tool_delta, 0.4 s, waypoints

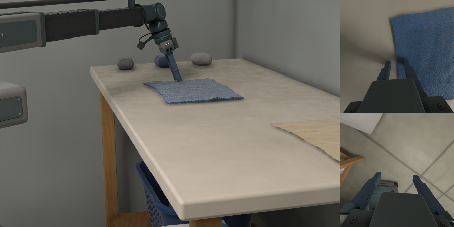R -205 377 493, 0 100 0, -70 0 -71, 80. L 19 365 1979, 33 94 1, 22 -7 -97, 32. Camera 1264, 0 24 97, 100 2 0

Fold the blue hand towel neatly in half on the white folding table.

R500500500500500500500 L499500503498494499500
